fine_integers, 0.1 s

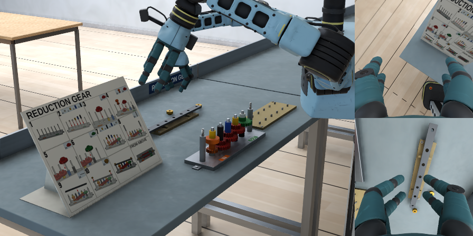R 554 -266 160, 0 1 -100, 97 -23 0, 34, tips 19 -25 131, 19 25 131, -19 25 131, -19 -24 131. L 487 465 402, 47 6 -88, 13 -99 0, 112, tips 19 66 131, 19 -66 131, -19 -66 131, -19 66 131. Base. Camera 238 1658 733, 15 -93 -34, -99 -16 0
55399,-26563,16037,-24655,-19455,-110,3409,1882,-2485,13099,1857,2545,13135,-1857,2533,13129,-1857,-2436,13061,48734,46491,40200,-30105,-2036,-7536,11170,1857,6609,13105,1857,-6611,13103,-1857,-6611,13103,-1857,6612,13102,0,0,0

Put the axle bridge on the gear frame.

56525,-29359,14272,-25729,-18148,-24,3421,1883,-2477,13102,1857,2600,13133,-1857,2522,13135,-1857,-2404,13055,48736,46503,40201,-30107,-2040,-7541,11170,1857,6609,13105,1857,-6611,13103,-1857,-6610,13103,-1857,6612,13102,-17,17,-1
